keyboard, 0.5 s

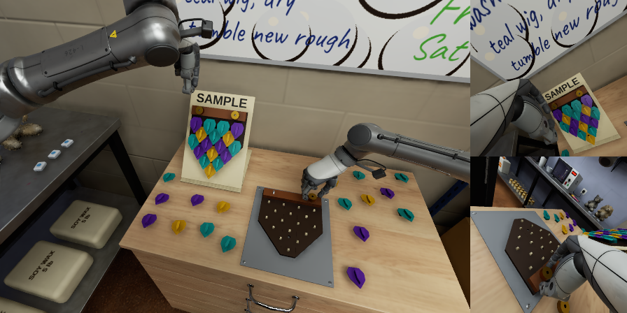R 246 590 435, 1 100 1, -99 1 -17, 17, tips 15 28 134, 16 75 136, 7 46 78, -11 43 71. L -105 273 528, 0 100 0, -9 0 -100, 5, tips 17 -35 122, 19 -66 124, 7 -47 80, -11 -44 71. Base. Camera 635, 0 69 72, 100 0 0

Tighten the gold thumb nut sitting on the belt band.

R> f2 q55 middle 0 1 2 L> x1
